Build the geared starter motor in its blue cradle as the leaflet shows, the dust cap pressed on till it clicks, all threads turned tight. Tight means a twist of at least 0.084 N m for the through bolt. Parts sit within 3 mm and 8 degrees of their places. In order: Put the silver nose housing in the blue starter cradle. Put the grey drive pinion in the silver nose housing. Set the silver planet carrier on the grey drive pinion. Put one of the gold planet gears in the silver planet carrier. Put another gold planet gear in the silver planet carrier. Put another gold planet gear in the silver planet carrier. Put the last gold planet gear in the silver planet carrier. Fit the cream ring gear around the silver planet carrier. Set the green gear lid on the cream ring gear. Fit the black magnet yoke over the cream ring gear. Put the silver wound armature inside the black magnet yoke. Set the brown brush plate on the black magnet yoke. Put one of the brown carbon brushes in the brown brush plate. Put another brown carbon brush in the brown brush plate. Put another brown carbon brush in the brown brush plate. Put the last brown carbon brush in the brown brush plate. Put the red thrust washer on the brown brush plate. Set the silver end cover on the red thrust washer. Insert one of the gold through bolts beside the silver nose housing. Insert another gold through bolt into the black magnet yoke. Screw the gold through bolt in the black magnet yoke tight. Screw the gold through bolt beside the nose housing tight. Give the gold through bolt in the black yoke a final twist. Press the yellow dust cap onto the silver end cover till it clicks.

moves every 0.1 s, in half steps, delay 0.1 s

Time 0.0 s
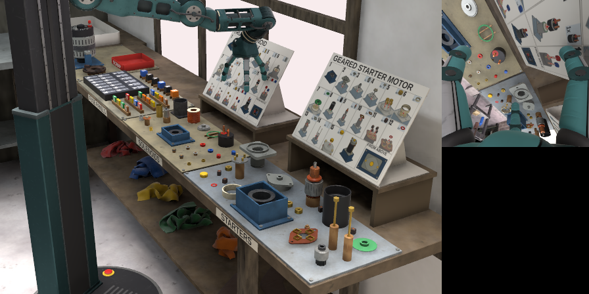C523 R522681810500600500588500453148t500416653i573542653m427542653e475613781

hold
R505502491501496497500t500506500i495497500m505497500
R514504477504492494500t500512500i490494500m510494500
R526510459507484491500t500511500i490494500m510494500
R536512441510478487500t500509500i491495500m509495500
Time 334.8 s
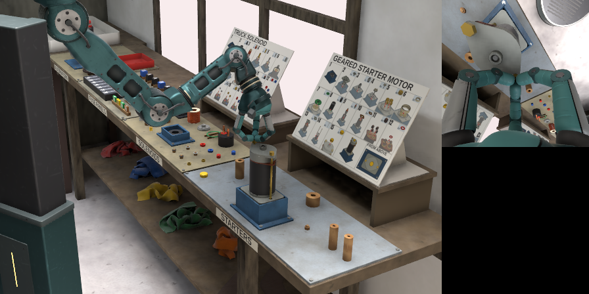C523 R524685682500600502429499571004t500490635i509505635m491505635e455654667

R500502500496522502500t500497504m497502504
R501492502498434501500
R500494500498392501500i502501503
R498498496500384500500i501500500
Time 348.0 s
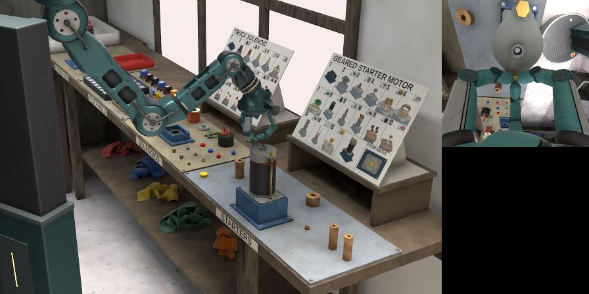C523 R524685682500600500401500489008t500488637i511507637m490506636e452658661

R497516499499574503500
R500512500499608503500m499501503
R502512499499620503500m498501504
R502512499498622501500
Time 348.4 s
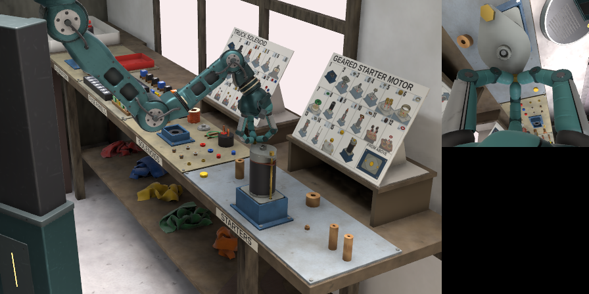C523 R524686682500600501410499543007t500488636i511506637m491505633e453657665

R502512499498622501500m497502505
R502504499498568501500t500501500
R501492497496474502500i499499499m496502506
R501490497498408501500m496502506
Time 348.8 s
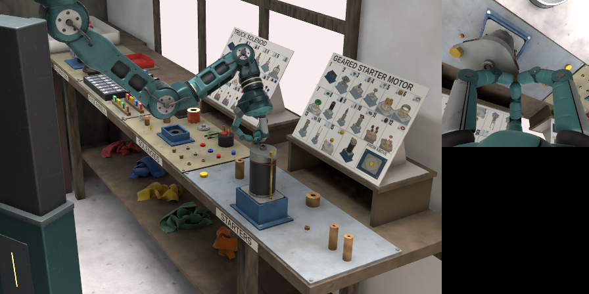C523 R524685682500600501449499586007t500488636i511506637m491505635e459650670

R499494498499386498500
R497500499499382498500
R497502499500382500500m498501501
R499508498500408500500
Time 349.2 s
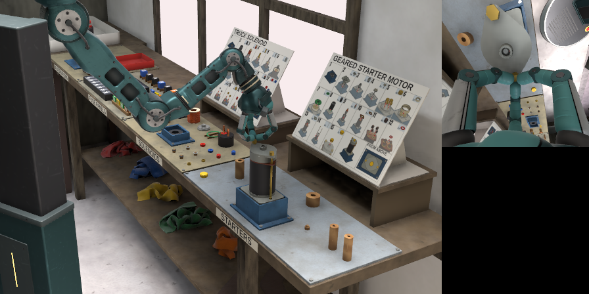C523 R524684682500600500402500518008t500488636i510506636m489506639e453657665

R502516499499456498500m500500498
R502518499500516500500m502499497
R498514501501574502500t500498502i500500501
R498512501499610503500m503498498
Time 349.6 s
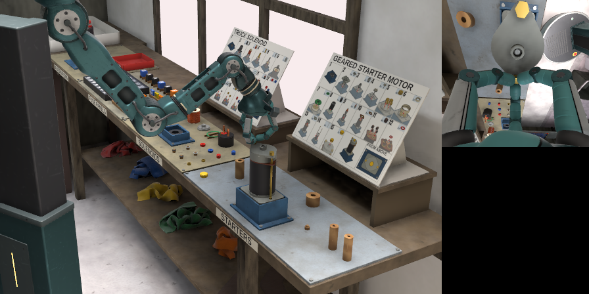C523 R525686682500600501400500502008t500490634i510506636m487507638e451659661

R498512501499620503500t500497504m503498497
R500512500499622503500t500496505
R500512500498622501500m503498498
R500504500498568501500t500495506
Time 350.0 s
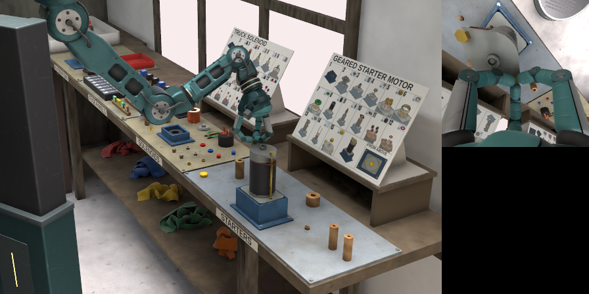C523 R524686682500600501438499578007t500491633i511506637m488507637e456653668

R500492500498472501500t500495507
R502490499498406501500t500495506i499499499m504498498
R501496497498386501500t500496505
R498500496500382500500t500498501m500500501
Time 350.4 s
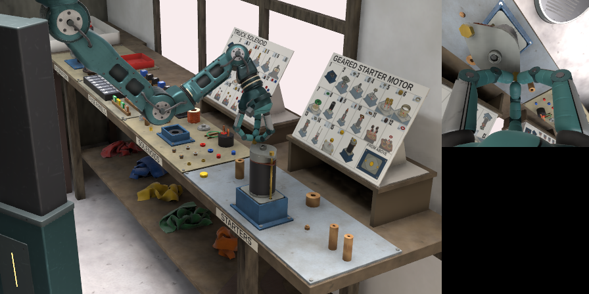C523 R524685682499600500419499559007t500486639i510506637m491505635e456653668

R498500496500382500500t500502498m498501502
R502506499501410497500t500503496m498501501
R500516500501456497500
R498518501500516500500
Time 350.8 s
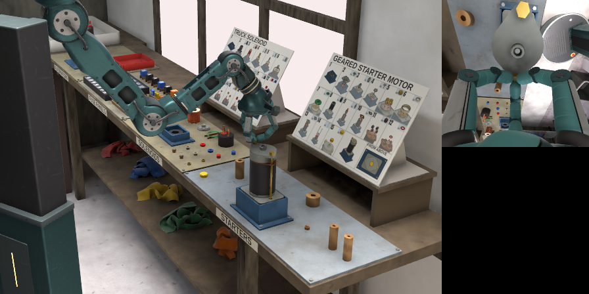C523 R525685682500600500401500489007t500488637i510506636m491505636e452658661

R497514499499574503500
R500512500499608503500m498501503
R500512500499620503500m498501504
R500512500498622501500
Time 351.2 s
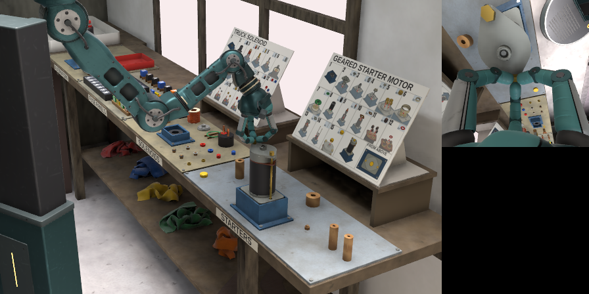C523 R524686682500600501410500543006t500488636i510506636m491505634e453657665

R502512499498622501500m497502505
R502504499
R502494499498474501500t500501500m496502506
R502490499498406501500t500501500
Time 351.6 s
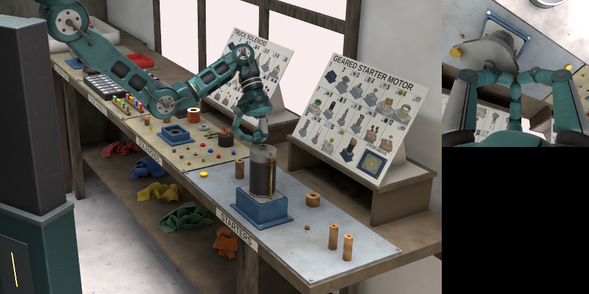C523 R524685682500600501449499586007t500488636i511506637m491505635e459650670

R499494498497386499500m496502504
R499500498499382498500
R499502498500382500500m500500499
R500506500499410498500m502499497
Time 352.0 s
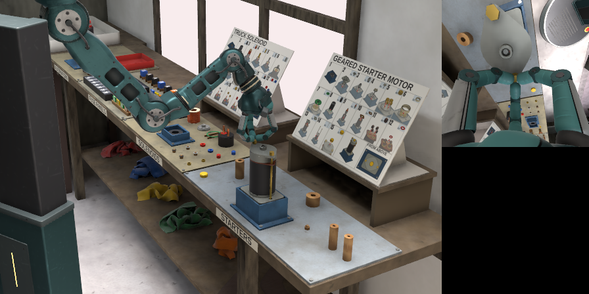C523 R524685682499600500402499518009t500489636i510506636m487507640e453657665

R502516499499458498500
R500518500501516502500
R497516499501574502500t500498501i501501501m502499499
R497514499499608503500t500498502
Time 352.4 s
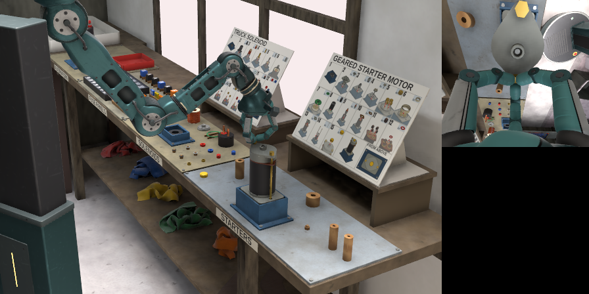C523 R525686682501600500400501503006t500490635i509505635m488507637e452658661

R498514501499620503500t500497503i502501503m503498499
R500514500499622503500
R500514500499622503500t500497504i503502504
R502506499498568501500
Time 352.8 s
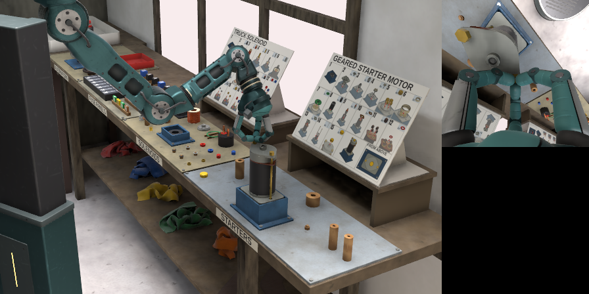C523 R524686682500600501438499578006t500490634i509505634m489507637e456653668

R502496499498474501500t500496505m503498499
R500492500498408501500i504502504
R496496497497386499500
R496500497499382498500t500501499m499500500
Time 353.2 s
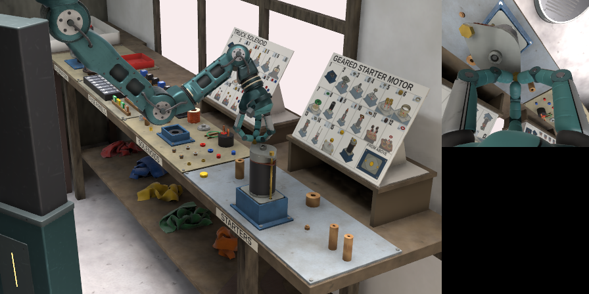C523 R525685682499600501419499559008t500486639i511507638m491505636e456653668

R498500496500382500500t500502498
R501500497500408500500t500502498i499499499
R502500499501456497500i498499498
hold
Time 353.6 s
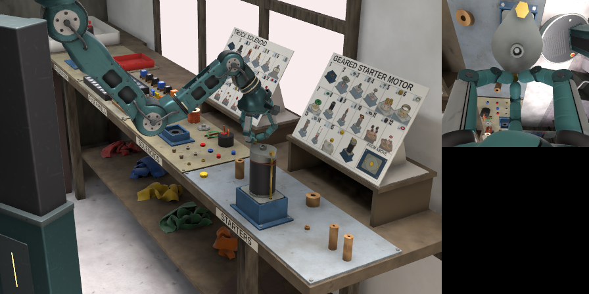C523 R524685681500600500401500489008t500488637i512507638m490506636e452658661

R499500503500500500500
R498500501
R500506500
R499516498
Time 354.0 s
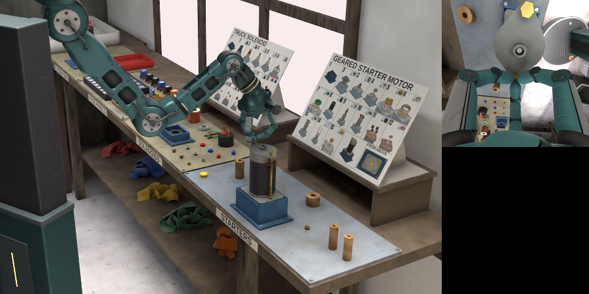C523 R524685682501600500401500488007t500488637i511506637m490506636e452658661

R499518498501526502500
R499514498499574503500m499501502
R500512500499608503500
R500512500499620503500m498501504
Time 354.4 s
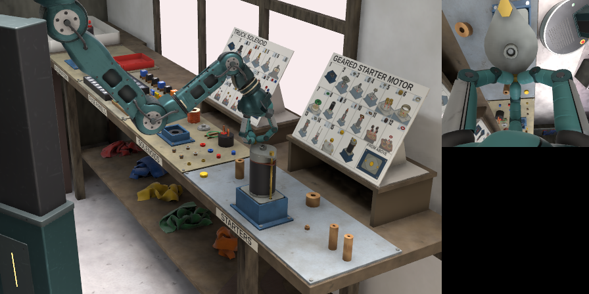C523 R524686682500600501403500523007t500488637i511506637m491505634e452658663

R500512500498620501500i499499499
R502512499498620501500t500501500m497502505
R502504499498566501500
R502494499496472502500m496502506
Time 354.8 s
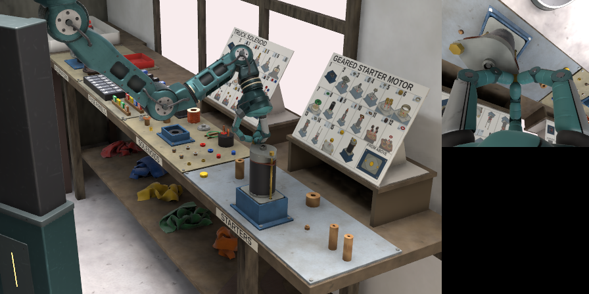C523 R524686682501600501452499588007t500488637i511506637m491505634e459651670

R502490499498406501500m496502506
R499494498500386500500
R499500498500382500500
R497502499500382500500m498501501
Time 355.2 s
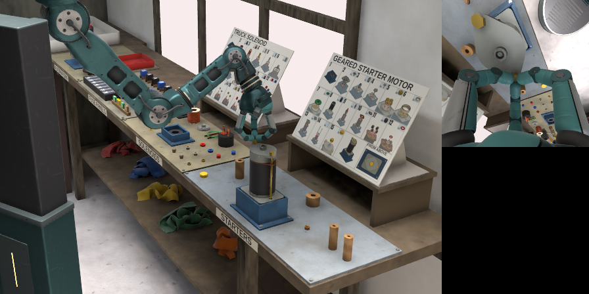C523 R524684682499600500408499540007t500488637i510506636m489506639e454655667

R499508498499408498500
R502518499501456497500m500500499
R502518499500516500500m502499497
R497516499501574502500t500498502i501501502
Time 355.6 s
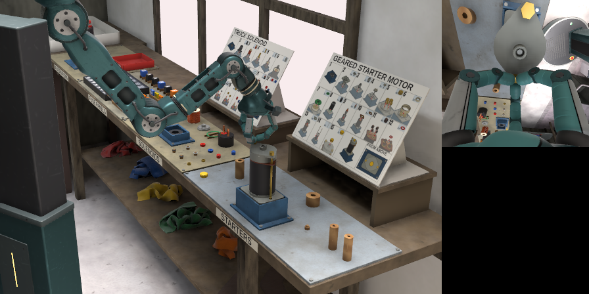C523 R525686682501600500401501490007t500490635i509505635m487507639e451659661

R498514501499608503500m503498497
R498514501499620503500t500497503m503498497
R501514502499622503500i503502503m504498497
R501514502499622503500t500496504i503502504
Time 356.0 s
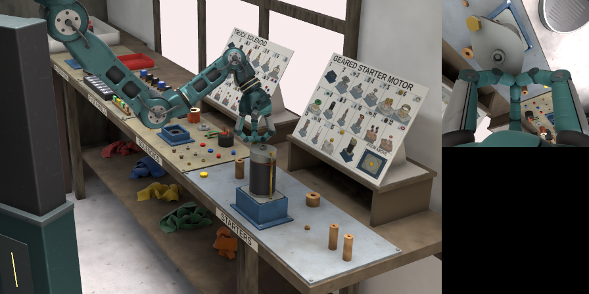C523 R524686682500600501422500563006t500490634i509505634m488507637e454655667

R500506500498568501500t500496505
R500494500498472501500t500495505i504502505m504498498
R500492500498408501500t500495505
R498496496499386498500m502499499
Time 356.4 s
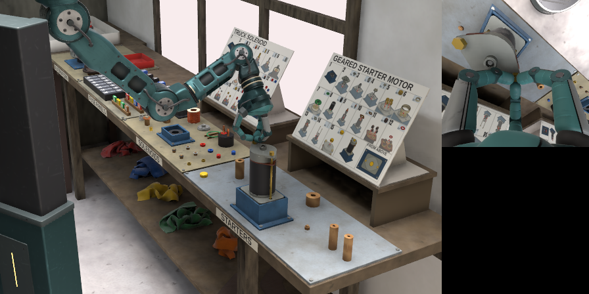C523 R524685682499600501434499575007t500487637i511506637m491505636e458651670

R498500496499382498500t500501500m499501501
R498500496500382500500t500503497
R502506499500410500500i499500498
R503516501501456497500i498499498
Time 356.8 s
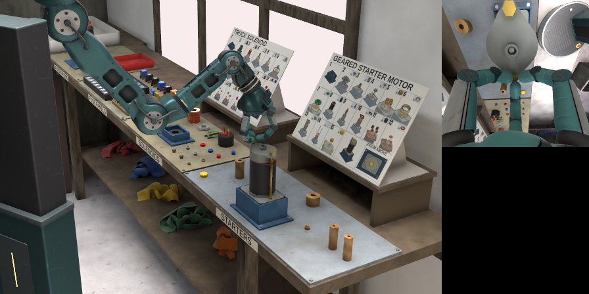C523 R524685681499600500400499498008t500487637i512507639m491505636e452658663

R500518500500516500500
R497516499501574502500
R497514499499608503500t500498502m498501502
R500514500499620503500t500498503m498501503
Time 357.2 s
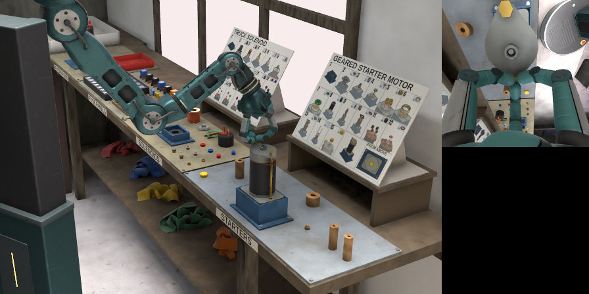C523 R524686682501600501403500523005t500490634i511506637m491505634e452658663

R500514500499622503500
R502512499498622501500t500497504i499500499m497502504
R502506499496568502500t500497505m497502505
R502494499498472501500t500496505
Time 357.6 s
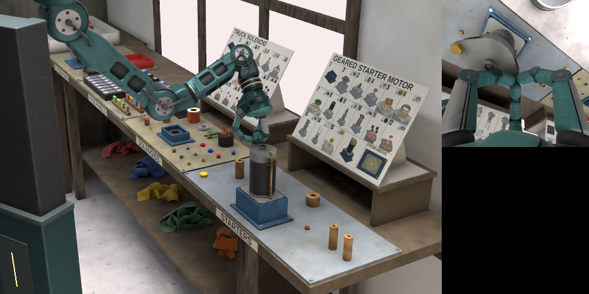C523 R524686682501600501452499588005t500490634i511506637m491505634e459650670

R502492499498406501500t500496505m496502505
R501498497498386501500t500496503
R498500496500384500500t500500499
R496502497500382500500t500502498m499501501
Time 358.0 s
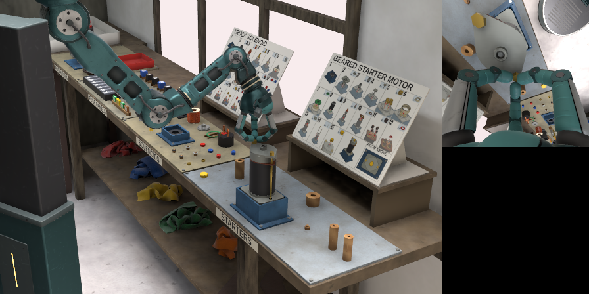C523 R525685682499600500408499539009t500486639i510506636m489506638e455655667

R500506500499408498500
R500516500501456497500t500501499m499500500
R500520500500516500500
R499518498499574503500m499501501
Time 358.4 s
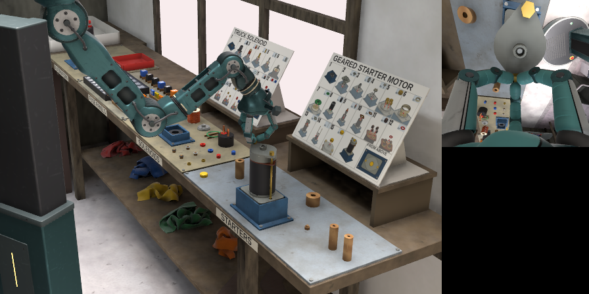C523 R524685682501600500401501490007t500488637i510506636m490506636e451659661

R500516500499610503500m498501503
R500514500499620503500i502501502
R500514500499622503500t500501500i502501503
R502514499498622501500m497502504
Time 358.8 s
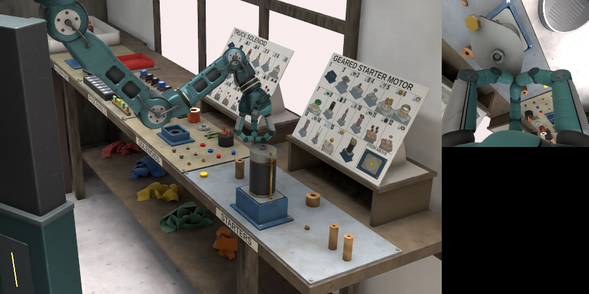C523 R524686682500600501422499562006t500488637i509505634m490506634e454655667

R502506499m497502505
R502496499498474501500i503502504
R502492499498406501500t500501499
R499496498498384501500t500500499i502501503m497502504
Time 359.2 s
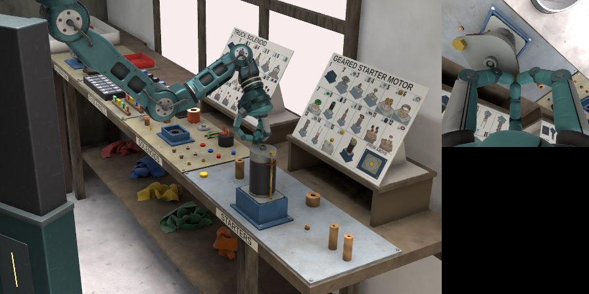C523 R525685682500600501434499575007t500489637i511506637m490506637e458651670

R497500499499382498500i500500501m498501502
R496502497499382498500t500499500i499499499
R499508498499410498500i499499498
R502518499500456500500m499500500
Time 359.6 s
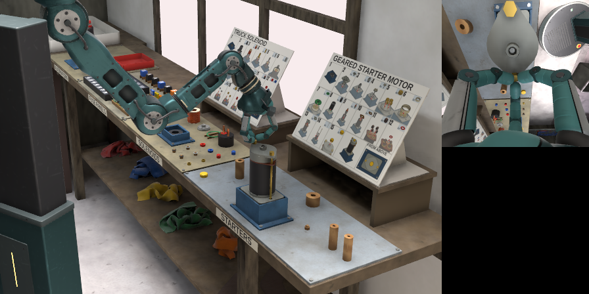C523 R524685682500600500400500498009t500488636i511506638m489507639e452658663

R500522500501516502500
R499518498499574503500
R499514498499608503500
R500514500499620503500
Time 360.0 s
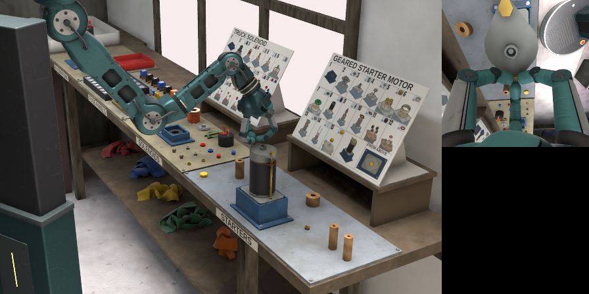C523 R524686682500600501403500522007t500488636i511506637m490505634e452658663

R502514499499622503500t500501501m497502505
R502512499498624501500
R501506497496570502500i499499500m496502506
R502494499496474502500
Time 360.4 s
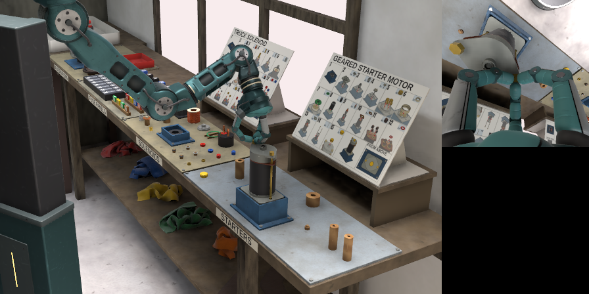C523 R524686682501600501452499588007t500488637i511506637m491505635e459651670

R502492499498406501500i499499499m496502506
R499496498498386501500m496502505
R496500497499382498500m497502503
R497502499500382500500
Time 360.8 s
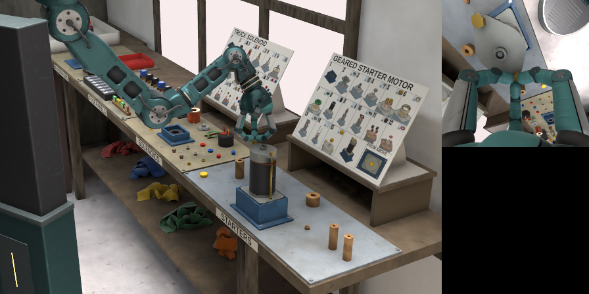C523 R524685682499600500408499539008t500489637i510506636m489506639e455655667

R500502500500410500500m498501501
R502502499499458498500m500500498
R502502499m502499497
Rm502499497
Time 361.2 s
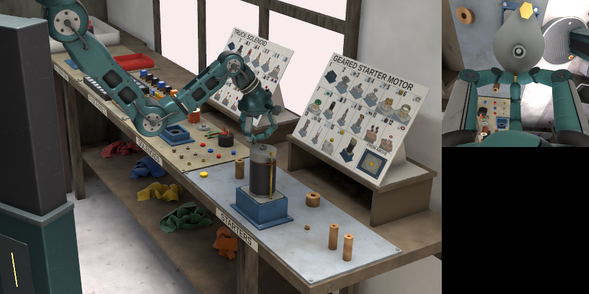C523 R524685681500600499401500488008t500489637i510506636m488507639e452658661

Rm502499498
R499504498m502499498
R499516498
R500520500501526502500
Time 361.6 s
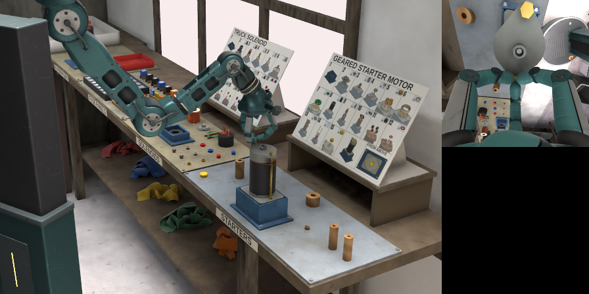C523 R524686682500600500401500488007t500489637i510506636m490506636e452658661

R498516501501574502500m500500502
R498514501499608503500i500500501m499500503
R500514500499618503500
R500514500498620501500m498501504
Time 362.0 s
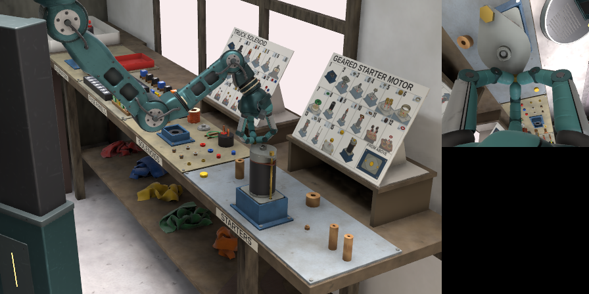C523 R524686682500600501410500544006t500488636i510506636m491505634e453657665

R500514500498620501500
R502506499498566501500m498501505
R502496499499470503500
R502492499499406503500t500500499m497502505
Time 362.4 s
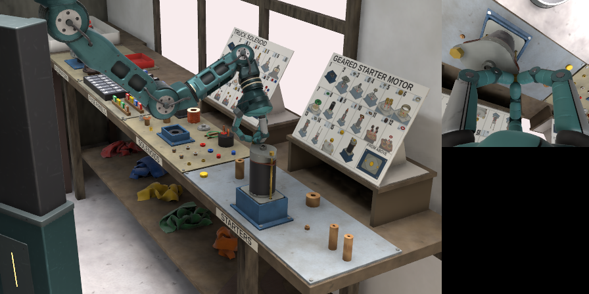C523 R524686682501600501449500586006t500488637i511506637m491505635e459650670

R499496498498386501500
R497500499499382498500m497502503
R497502499499382498500i499499499
R502508499501408497500m498501501
